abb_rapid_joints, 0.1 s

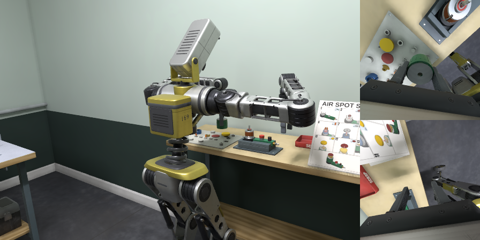R joints 119 96 -102 131 99 -104 -54, 277 -369 159, 0 0 -100, -100 -3 0, 58. L joints 98 22 -93 112 97 -87 31, 353 27 121, 0 0 -100, -85 -53 0, 57. Torso joints 405. Base. Camera -975 -908 536, 71 67 -23, 67 -74 -6
T_ROB_R: MoveAbsJ [118.9,95.9,-102.2,131.4,99.0,-104.2,-54.5], vmax, fine, tool0;
T_ROB_R: g_MoveTo 57.8;
T_ROB_L: MoveAbsJ [98.0,22.1,-92.9,112.0,96.7,-87.2,31.3], vmax, fine, tool0;
T_ROB_L: g_MoveTo 56.9;
Set_torso [404.8];
Set_base [0.0,0.0,0.0];

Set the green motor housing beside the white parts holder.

T_ROB_R: MoveAbsJ [118.9,95.9,-102.2,131.4,99.0,-104.3,-54.5], vmax, fine, tool0;
T_ROB_L: MoveAbsJ [95.9,26.5,-93.7,115.7,94.4,-86.6,10.9], vmax, fine, tool0;
T_ROB_L: g_MoveTo 47.9;
Set_base [0.1,0.1,0.0];
